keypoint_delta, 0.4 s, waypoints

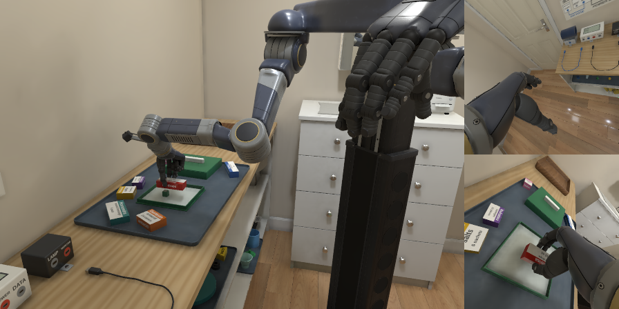R -213 468 1063, -1 100 0, 28 0 96, 32, tips 15 21 125, 24 67 126, 7 68 125, -10 42 57, -22 41 51. L 168 82 362, 0 100 0, 88 0 47, 96, tips 15 12 123, 21 -106 124, 4 -106 125, -12 -107 122, -28 -104 102. Base. Camera 542, 0 33 94, 100 0 0

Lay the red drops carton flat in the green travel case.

R514514453504500514497500485t502512498i499492498m500496499r499501499l500500500 L500500500500501500500500500 B500500500
